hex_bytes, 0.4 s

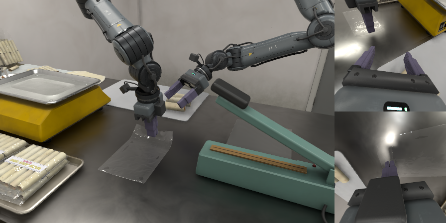R -43 401 688, 7 98 16, -40 17 -90, 2. L 30 350 831, -73 56 -40, -48 0 88, 82. Base. Camera 433, 0 43 90, 100 -1 0

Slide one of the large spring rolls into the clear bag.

800800800800800800FFF73B9136FD51F7FA9D9215800800800
